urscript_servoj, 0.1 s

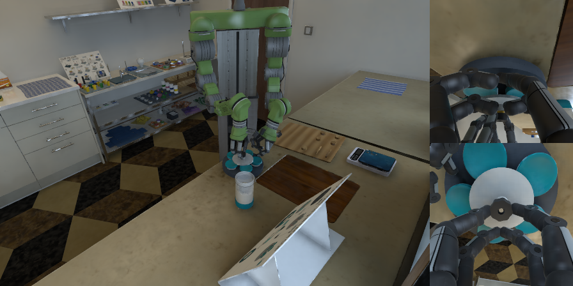R joints -22 5 47 66 109 161 157, 506 -29 76, 0 0 -100, 89 -45 0, 22, tips 17 -19 146, 18 19 146, -18 3 143, -18 -7 144. L joints -5 -22 48 88 162 120 -1, 471 66 39, 22 -40 -89, 88 48 0, 0, tips 0 0 147, 18 -11 108, -18 -11 108, -18 11 108. Torso joints 757. Base. Camera 1484 -105 759, -84 -3 -54, -1 100 -5
servoj([-0.3756, 0.0835, 0.8197, 1.1454, 1.8956, 2.8094, 2.7366]) # right
rq_move(211) # right
set_thumb([0.017, -0.019, 0.146]) # right
set_index([0.018, 0.019, 0.146]) # right
set_middle([-0.018, 0.003, 0.143]) # right
set_ring([-0.018, -0.007, 0.144]) # right
servoj([-0.0931, -0.3875, 0.8360, 1.5402, 2.8215, 2.0941, -0.0127]) # left
rq_move(255) # left
set_thumb([0.000, 0.000, 0.147]) # left
set_index([0.018, -0.011, 0.108]) # left
set_middle([-0.018, -0.011, 0.108]) # left
set_ring([-0.018, 0.011, 0.108]) # left
set_torso([0.757])
set_base([0.000, 0.000, 0.0000])

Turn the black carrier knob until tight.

servoj([-0.3738, 0.0861, 0.8193, 1.1426, 1.8914, 2.8142, 2.7451]) # right
rq_move(208) # right
set_index([0.018, 0.020, 0.146]) # right
set_middle([-0.018, 0.004, 0.143]) # right
set_ring([-0.018, -0.008, 0.144]) # right
servoj([-0.0944, -0.3869, 0.8330, 1.5362, 2.8202, 2.0924, -0.0118]) # left
set_thumb([0.002, 0.000, 0.149]) # left
set_index([0.018, -0.012, 0.109]) # left
set_middle([-0.018, -0.012, 0.108]) # left
set_ring([-0.018, 0.012, 0.108]) # left
set_base([0.000, 0.000, -0.0001])
